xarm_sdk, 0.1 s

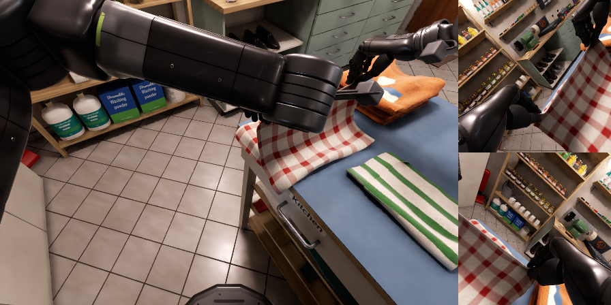R 605 -313 991, 17 14 -97, 76 60 22, 0, tips 15 39 125, 22 51 126, 3 48 126, -13 47 122, -28 49 109. L 468 -84 992, 22 2 -97, -97 -8 -22, 0, tips 15 -43 126, 21 -53 126, 4 -51 127, -13 -47 122, -28 -49 109. Base. Head 0 46. Camera 126 -2 1308, 62 0 -79, 0 -100 0
right.set_servo_cartesian([605.1, -312.8, 991.4, 167.1, -0.1, 128.4])
right.set_gripper_position(0)
right.move_thumb(15.5, 39.2, 125.2)
right.move_index(22.0, 51.2, 126.0)
right.move_middle(3.1, 48.2, 125.8)
right.move_ring(-12.7, 47.2, 121.9)
right.move_little(-28.0, 49.1, 109.5)
left.set_servo_cartesian([468.4, -83.9, 991.7, -167.0, -0.1, -85.5])
left.set_gripper_position(0)
left.move_thumb(15.1, -43.0, 125.6)
left.move_index(21.0, -52.6, 126.3)
left.move_middle(3.8, -51.0, 126.6)
left.move_ring(-12.6, -46.9, 121.9)
left.move_little(-27.8, -48.9, 109.2)
base.move(0.0, 0.0, 0.0)
head.move(-0.1, 45.8)

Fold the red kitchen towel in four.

right.set_servo_cartesian([604.0, -314.1, 991.8, 166.9, 0.2, 128.3])
right.move_thumb(16.6, 55.1, 119.7)
right.move_index(20.3, 40.4, 122.0)
right.move_middle(4.0, 44.0, 123.7)
right.move_little(-27.8, 49.3, 109.4)
left.set_servo_cartesian([466.9, -84.0, 992.1, -166.8, -0.1, -85.6])
left.move_thumb(15.9, -59.6, 119.6)
left.move_index(20.5, -42.3, 122.1)
left.move_middle(4.1, -45.8, 123.8)
left.move_ring(-12.5, -46.8, 121.8)
left.move_little(-27.7, -49.4, 109.2)
base.move(0.0, 0.1, 0.0)
